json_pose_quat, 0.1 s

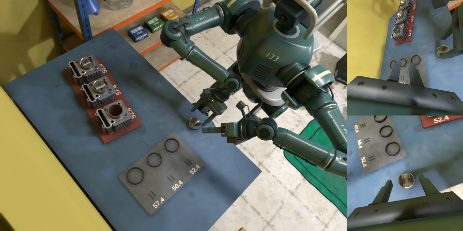R 354 39 877, 57 3 -82, 4 -100 -1, 70. L 420 146 1003, 58 -58 -57, -70 0 -71, 22. Base. Camera 834 380 1866, -34 -35 -87, -85 51 13
{"right": {"position": [0.354, 0.039, 0.877], "rotation": [0.009, -0.954, -0.017, -0.299], "gripper": 0.070}, "left": {"position": [0.420, 0.146, 1.003], "rotation": [0.063, -0.539, 0.704, -0.458], "gripper": 0.022}, "base": [0.000, 0.000, 0.000]}

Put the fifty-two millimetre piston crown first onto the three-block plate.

{"right": {"position": [0.358, 0.039, 0.871]}}
